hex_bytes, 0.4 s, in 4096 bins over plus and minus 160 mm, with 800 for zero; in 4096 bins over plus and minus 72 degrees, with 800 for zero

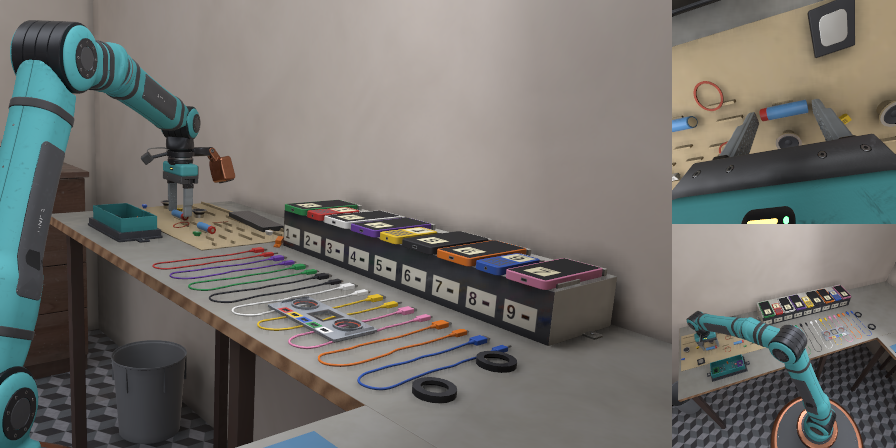R -388 335 1742, 0 100 0, -62 0 79, 75. Camera 360, 1 20 98, 100 -5 0

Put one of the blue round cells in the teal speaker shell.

7FF80280E80080080085D
